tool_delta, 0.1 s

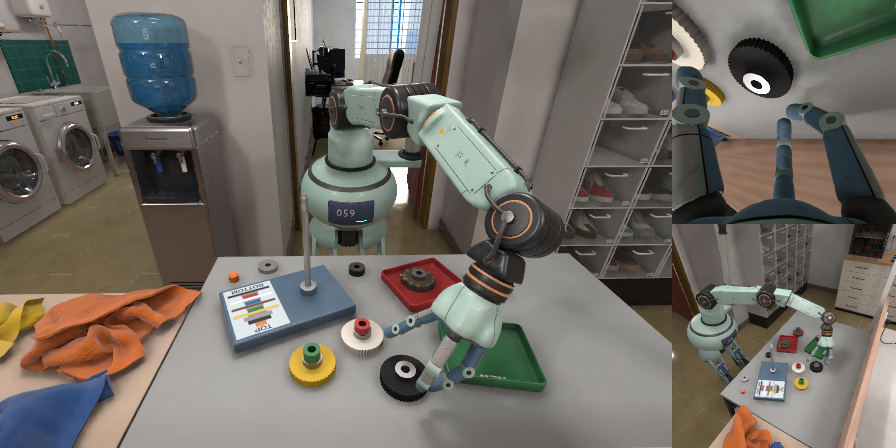R 130 427 337, -44 87 -22, 44 0 -90, 64, tips 0 -96 141, 10 6 147, -10 6 147. Base. Camera 480, 0 46 89, 100 0 0

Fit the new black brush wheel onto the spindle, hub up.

R505500509500500500499t500501500i500500500m500500500 B500500500
